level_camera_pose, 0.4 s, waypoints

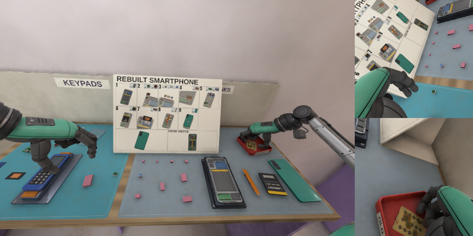R 362 411 423, 0 100 0, -86 0 51, 26, tips 15 18 106, 16 74 107, 6 44 72, -10 41 64, -22 40 58. L -243 283 212, 0 100 0, -71 0 -71, 60, tips 15 -9 124, 24 -84 125, 6 -84 125, -10 -40 66, -21 -39 60. Base. Camera 413, 3 55 83, 100 -6 0
R591603356500600500414500551026t500500500i500500500m500500500r500500500l500500500 L439571303500600500429500429060t500500500i500500500m500500500r500500500l500500500 B500500500

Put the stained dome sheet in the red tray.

R591601355500600500414500551026t501501500i500501500m500500502r500499502l500500501 Lr499500500
